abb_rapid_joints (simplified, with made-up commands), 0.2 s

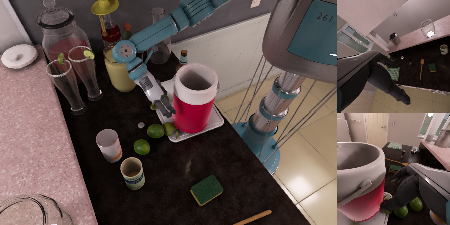R joints 53 41 -18 26 85 -95 -60, 461 -425 174, -34 40 -85, 76 65 0, 75, tips 15 2 125, 21 92 125, 4 92 125. L joints 137 2 -76 62 -89 107 -119, 409 -11 703, 0 0 -100, -100 0 0, 96, tips 15 12 123, 21 -106 124, 4 -106 125. Torso joints 536. Camera 924 -229 808, -54 -22 -81, -40 91 2
T_ROB_R: MoveAbsJ [52.7,40.8,-17.6,26.3,84.5,-94.6,-60.3], v10, fine, tool0;
T_ROB_R: g_MoveTo 74.9;
T_ROB_R: Set_thumb [15.0,2.1,124.6];
T_ROB_R: Set_index [21.0,91.8,125.4];
T_ROB_R: Set_middle [4.2,92.1,125.4];
T_ROB_L: MoveAbsJ [136.8,2.0,-75.7,61.6,-89.0,106.9,-119.1], v10, fine, tool0;
T_ROB_L: g_MoveTo 96.0;
T_ROB_L: Set_thumb [15.2,12.0,123.1];
T_ROB_L: Set_index [21.2,-105.6,124.2];
T_ROB_L: Set_middle [4.1,-106.2,125.3];
Set_torso [535.9];

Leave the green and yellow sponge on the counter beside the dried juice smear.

T_ROB_R: MoveAbsJ [51.2,41.6,-16.8,27.4,85.4,-95.6,-59.5], v50, fine, tool0;
T_ROB_R: g_MoveTo 74.8;
T_ROB_R: Set_thumb [15.2,2.3,124.4];
T_ROB_R: Set_index [21.0,92.0,126.1];
T_ROB_R: Set_middle [4.2,92.1,125.6];
